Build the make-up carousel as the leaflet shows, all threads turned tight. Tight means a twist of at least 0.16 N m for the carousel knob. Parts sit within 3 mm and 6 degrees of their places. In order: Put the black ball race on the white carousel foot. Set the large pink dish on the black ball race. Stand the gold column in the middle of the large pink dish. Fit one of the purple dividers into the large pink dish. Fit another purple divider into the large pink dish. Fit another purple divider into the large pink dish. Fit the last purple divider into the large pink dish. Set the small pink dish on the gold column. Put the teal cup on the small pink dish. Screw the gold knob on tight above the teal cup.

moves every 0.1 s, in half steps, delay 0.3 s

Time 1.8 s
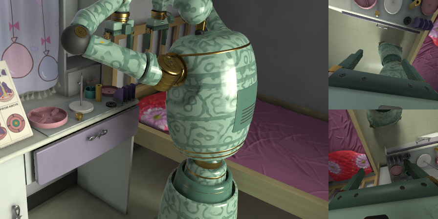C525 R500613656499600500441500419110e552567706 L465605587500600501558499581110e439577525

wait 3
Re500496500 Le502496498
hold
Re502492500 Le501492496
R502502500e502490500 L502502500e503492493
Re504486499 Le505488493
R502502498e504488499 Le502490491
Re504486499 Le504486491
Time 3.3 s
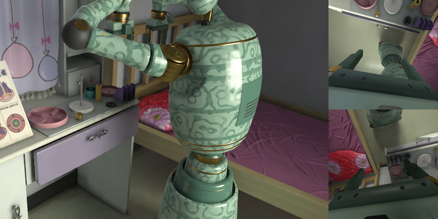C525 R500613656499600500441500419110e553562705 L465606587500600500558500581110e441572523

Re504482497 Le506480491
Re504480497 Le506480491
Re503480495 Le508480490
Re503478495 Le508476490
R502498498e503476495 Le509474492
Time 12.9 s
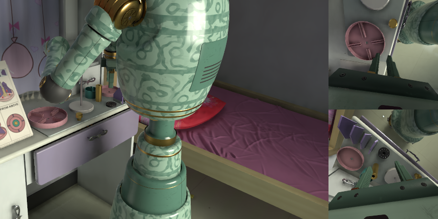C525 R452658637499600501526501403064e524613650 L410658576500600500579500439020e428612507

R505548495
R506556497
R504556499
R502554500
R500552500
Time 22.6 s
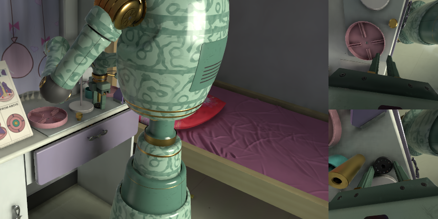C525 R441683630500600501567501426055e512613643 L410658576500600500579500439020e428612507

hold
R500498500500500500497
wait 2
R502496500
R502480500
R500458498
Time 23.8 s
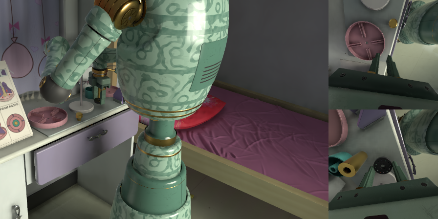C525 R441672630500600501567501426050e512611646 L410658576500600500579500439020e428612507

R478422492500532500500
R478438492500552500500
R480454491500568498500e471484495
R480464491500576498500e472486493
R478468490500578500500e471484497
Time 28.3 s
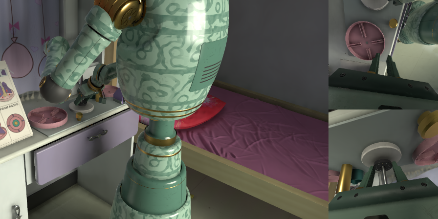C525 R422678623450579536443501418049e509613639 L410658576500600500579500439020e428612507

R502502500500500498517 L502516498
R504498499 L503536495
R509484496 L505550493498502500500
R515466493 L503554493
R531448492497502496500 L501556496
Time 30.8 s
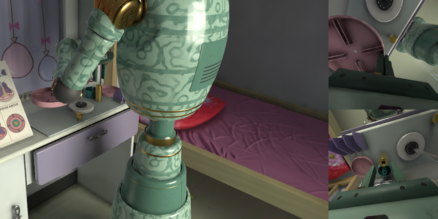C525 R439657646500600501442500419043e511601659 L419657588501600499596499472002e436616521

L530436545500460500500e429438545
L524452534500470498500e443444536
L516466524500480498500e460454525
L508482511500490500500e480474512
Le492490503
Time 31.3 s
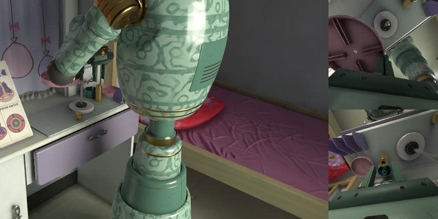C525 R439657646500600501442500419043e511602659 L427639602500600499599500510002e421603534

hold
hold
R500512500500498500500
R500526500
R500536498
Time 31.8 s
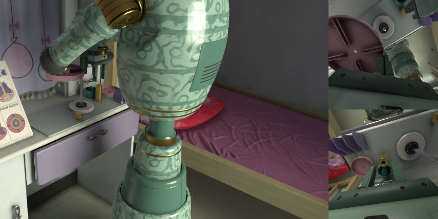C525 R439657646500600501442500419043e511601659 L429636604500600499599500517002e419600536

R500538498502500500500
R502532500
R502522500500500500500
R502512500
hold
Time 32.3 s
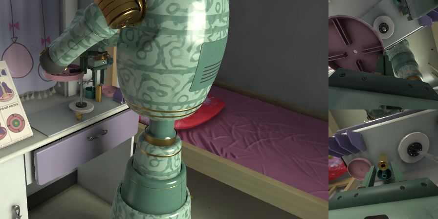C525 R438665646501600501442501418043e510604656 L429636604500600499599500517002e419600536

hold
R500498500500500500482
hold
hold
R500498500500500500494
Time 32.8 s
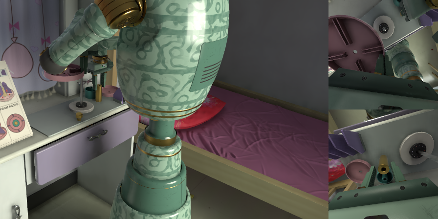C525 R439668646500600501442501418041e510604656 L429636604500600499599500517002e419600536

R500496500
R500480500
R502460500
R504434501
R507414507
R511404514
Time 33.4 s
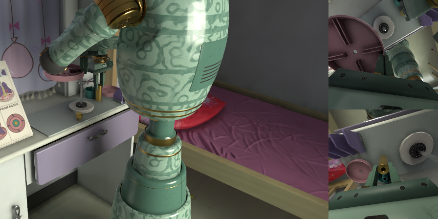C525 R438665647500600501442501418029e511603657 L429636604500600499599500517002e419600536

R514402520 L502498502
R519402525 L511498516
R524406530 L522498535
R526412534 L533498551
R524422534 L541500562e537498560
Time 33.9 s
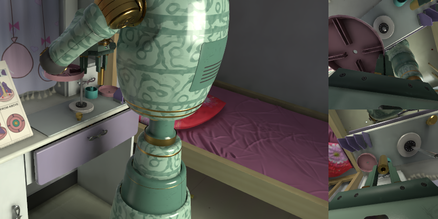C525 R441641650500600501442501418029e512594667 L429636605500600499599500517002e419599537

R519440525 L544500565e544498563
R513458516 L543500561e543494559
R508478509 L532506545
L519514525
L508520509
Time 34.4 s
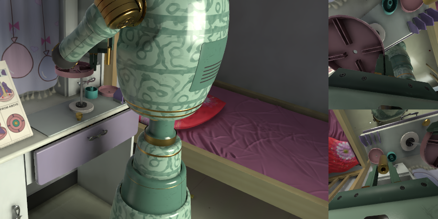C525 R447621658500600501442500418029e515582677 L439636620500600498599500516002e429598553

L502522502
L500522500
L500522500
L500526498
R500498498 L500532498
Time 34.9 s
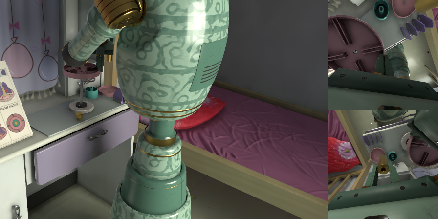C525 R447620658500600501442501418029e516581677 L442641625500600499599500516002e433599555

L500546500
L502558500
L502566500
L500568500
L500568500
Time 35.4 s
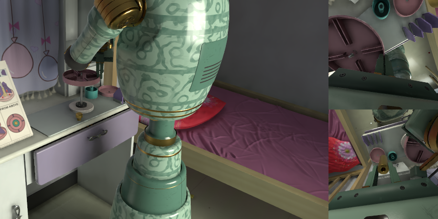C525 R447620658500600501442501418029e515581677 L442651625500600499599500516002e436602554

L502566500
L502560500
L500552500
L500538498
L500524498
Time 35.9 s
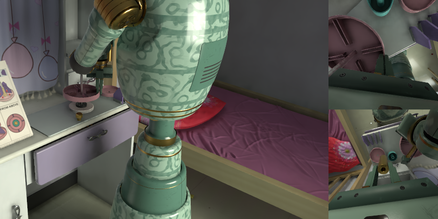C525 R447620658500600501442501418029e515581677 L442670624500600499599500516002e440605554

L502512500
hold
hold
L500502498500498498520
hold
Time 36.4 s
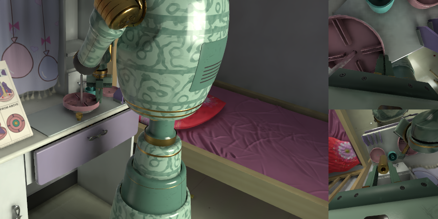C525 R447620658500600501442501418029e516581677 L442678624499600499599501516002e442605555

hold
L502498500
L502494500
L500478500
L501460494
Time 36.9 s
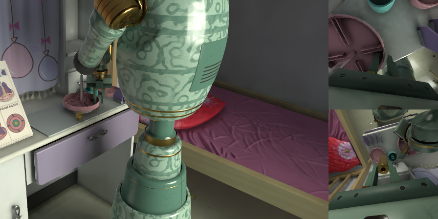C525 R447620658500600501442501418029e516581677 L442678624500600499599500517022e442605555

L504450467
R499500496 L503452437
R491498485 L485460417
R483498471 L466466409
R469500451e458506479 L451470407
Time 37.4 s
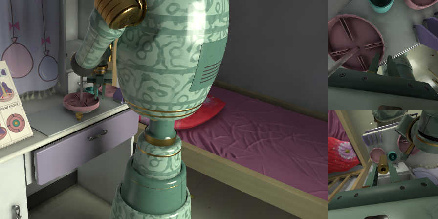C525 R447620658500600500442501418029e515581677 L442669620500600499599500517022e438608546

R458500436e444508469 L446470410
R452500425e437502464 L444470410
R452498423e436500461 L444470412
R454500425e440500458 L444470410
R458500434e448500460 L444470412
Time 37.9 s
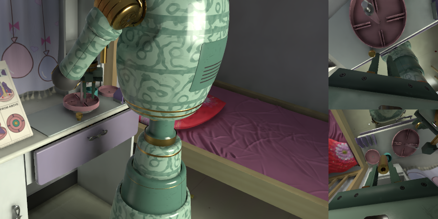C525 R439620647501600501442501418029e504582671 L432660597500600500599500517022e427610523

R469498451e462500468 L445472416
R480498467 L450474424
R491498485 L463480442
L475486460
L488492480
